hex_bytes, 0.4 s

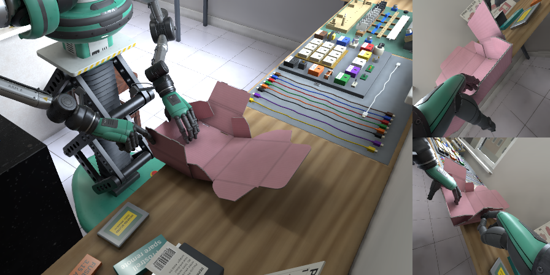R -196 674 696, 22 97 3, 97 -23 11, 0, tips 32 78 95, 28 110 122, 5 41 64, -10 37 59, -22 38 54. L -74 769 878, 18 97 -16, -54 24 81, 91, tips 15 7 125, 21 -102 125, 4 -95 126, -12 -101 121, -28 -100 105. Base. Camera 1535, 1 67 75, 100 -2 0

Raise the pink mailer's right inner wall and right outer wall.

972AE58C88A883B6CDFFF80080080080E8018028008008008008008008008008008008008008008008001718008008008008008008027C4802800800800800800800800800800
